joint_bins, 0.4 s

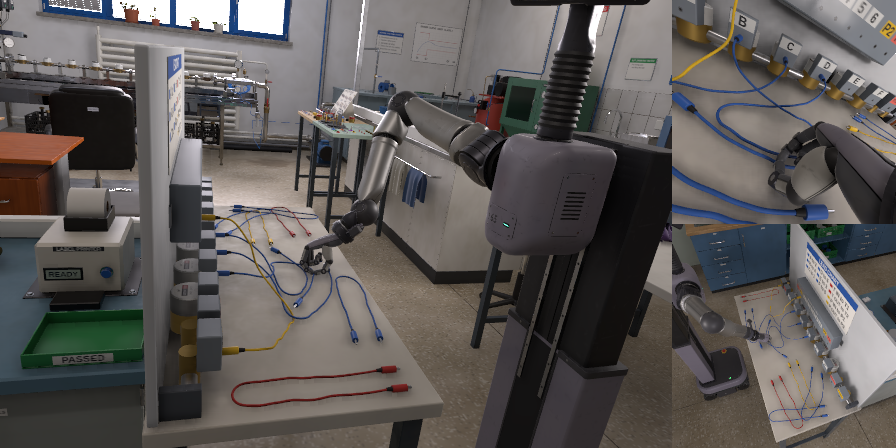R joints 139 64 -11 125 -8 34 -22, 409 -283 856, 18 33 -93, 88 -47 0, 0, tips 15 32 91, 16 42 92, 6 38 53, -9 36 47. Torso joints 818. Base. Camera 685 727 1352, -29 -90 -32, -96 27 10

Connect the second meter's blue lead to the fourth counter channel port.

138 132 115 128 120 125 130 0 127 117 132 126 141 133 128 128 132 129 126 132 128 128 128 128
